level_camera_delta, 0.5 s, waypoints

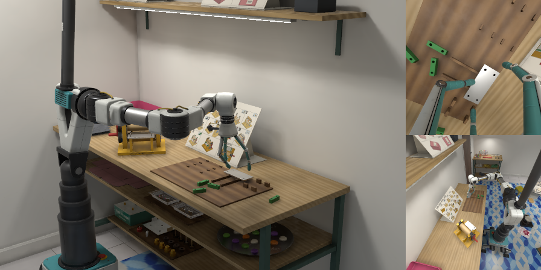R 108 795 2115, 5 100 4, 78 -7 62, 105, tips 0 -1 197, 76 44 200, -76 43 200. Base. Camera 1663, 0 29 96, 100 1 0

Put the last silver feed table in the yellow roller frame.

R513544492500502499501t500500500i500500500m500500500 B500500500
